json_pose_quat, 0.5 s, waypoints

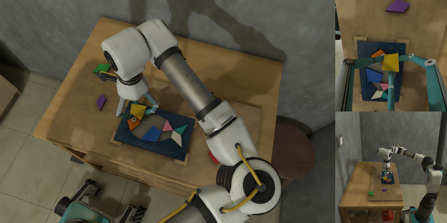R 524 -88 68, 0 0 -100, 95 -30 0, 42, tips 0 -28 199, 25 14 200, -23 13 199. Base. Camera 292 -288 734, 37 15 -92, 44 -90 3
{"arm": {"position": [0.524, -0.088, 0.068], "rotation": [0.002, -0.806, -0.592, -0.001], "gripper": 0.042, "thumb": [0.000, -0.028, 0.199], "index": [0.025, 0.014, 0.200], "middle": [-0.023, 0.013, 0.199]}, "base": [0.000, 0.000, 0.000]}

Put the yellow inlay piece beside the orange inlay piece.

{"arm": {"position": [0.523, -0.117, 0.052], "rotation": [0.000, -0.702, -0.713, 0.002], "gripper": 0.027, "thumb": [0.000, -0.023, 0.199], "index": [0.019, 0.009, 0.198], "middle": [-0.018, 0.010, 0.198]}}
